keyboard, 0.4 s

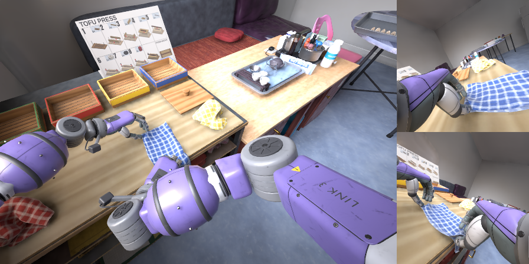R -105 497 262, -5 88 48, 45 -41 79, 20, tips 15 29 124, 21 65 125, 4 64 125, -12 65 122. L -212 498 417, 40 89 21, -54 42 -73, 20, tips 15 -29 125, 21 -64 125, 4 -64 126, -13 -64 122. Base. Head 0 50. Camera 540, 0 77 64, 100 0 0

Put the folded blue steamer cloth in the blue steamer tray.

R> a7 r25 s7 k3 q7 j1 z10 thumb 0 -5 0 index 0 5 0 middle 1 5 0 ring 0 5 0 L> a11 r24 s9 q2 j1 z10 thumb 0 5 0 index 1 -5 0 middle 0 -5 0 ring 0 -6 0
